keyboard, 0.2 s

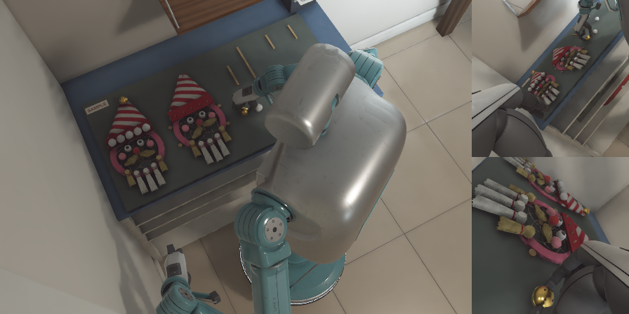R -6 1526 834, 0 100 0, -100 0 5, 14, tips 15 25 124, 16 64 125, 7 43 72. L -168 1272 214, 0 100 0, 29 0 -96, 96, tips 15 12 123, 21 -106 124, 4 -106 125. Base. Camera 1553, -2 92 39, 100 2 0

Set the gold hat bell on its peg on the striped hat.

R> a1 r9 w1 x14 thumb 0 1 0 middle 0 0 -2
